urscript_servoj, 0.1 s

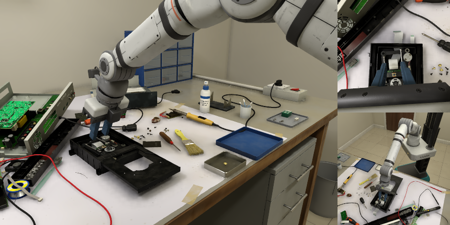R joints -47 55 64 3 35 -6, 589 583 58, 27 34 -90, 78 -63 0, 30. Torso joints 402. Camera -95 372 363, 94 2 -33, 3 -100 1
servoj([-0.8259, 0.9628, 1.1256, 0.0504, 0.6037, -0.1018])
rq_move(185)
set_torso([0.402])

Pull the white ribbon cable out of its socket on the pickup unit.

servoj([-0.8292, 0.9777, 1.1072, 0.0502, 0.6026, -0.0971])
